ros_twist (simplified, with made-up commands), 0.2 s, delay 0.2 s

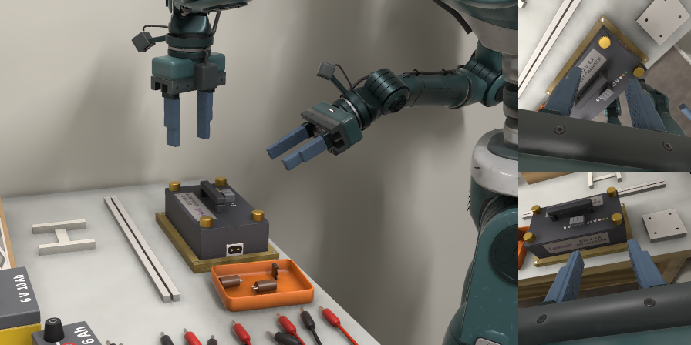R 363 27 106, 63 62 -46, 70 -71 1, 52. L 477 135 154, 2 -1 -100, -32 -95 1, 53. Base. Camera -40 1138 451, 35 -89 -30, -93 -38 3

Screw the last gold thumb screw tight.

right_twist: {linear: {x: 0.000, y: 0.000, z: 0.000}, angular: {x: 0.00, y: 0.00, z: 0.00}}
right_gripper: {position: 0.080}
left_twist: {linear: {x: -0.065, y: 0.010, z: 0.027}, angular: {x: 0.00, y: 0.00, z: 0.00}}
left_gripper: {position: 0.079}
cmd_vel: {linear: {x: 0.000, y: 0.000}, angular: {z: 0.00}}
